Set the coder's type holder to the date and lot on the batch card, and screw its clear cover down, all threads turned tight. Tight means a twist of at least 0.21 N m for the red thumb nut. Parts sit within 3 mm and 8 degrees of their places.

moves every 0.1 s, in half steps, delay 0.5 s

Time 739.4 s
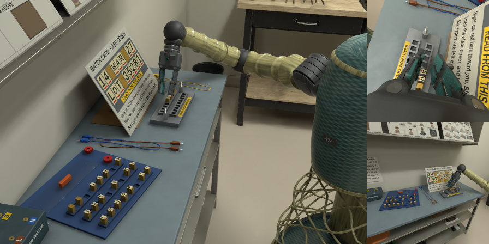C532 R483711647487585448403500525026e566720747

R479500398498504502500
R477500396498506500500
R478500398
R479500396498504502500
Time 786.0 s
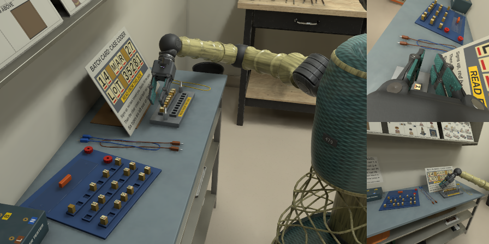C532 R474708621480562424403500526026e563713747

R460504408508506496500
R460502404510506496500
R460502400510506498500
R458502400510506498500
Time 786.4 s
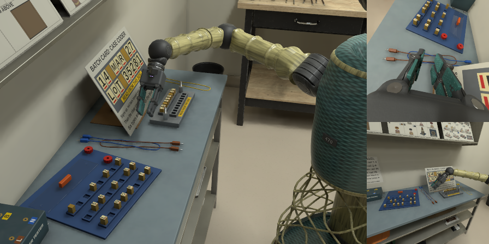C532 R464709600479568430404500529026e544684738

R458502400510506498500
R459502398510506498500
R458502398510506498500
R456502398512506498500
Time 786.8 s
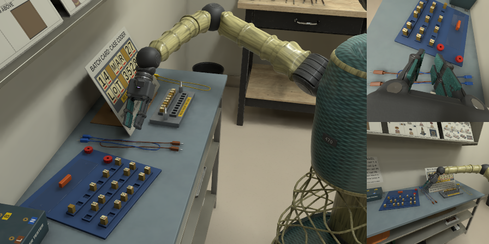C532 R455709579479574436406501533026e528658719

R457504398510506498500
R459504398510506498500
R458508404508506498500
R460512406506506500500
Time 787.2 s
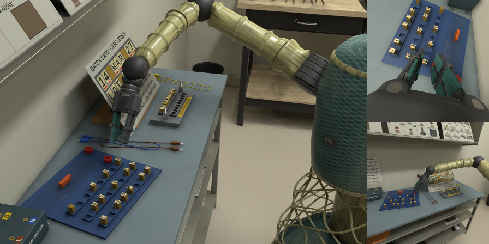C532 R446710557478579443407501537026e515642693

R466522422
R476528442
R486528468
R494524488
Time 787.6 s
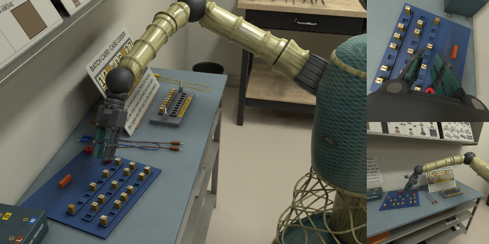C532 R436711535478584450409500540026e506635665

R498514496
hold
hold
hold
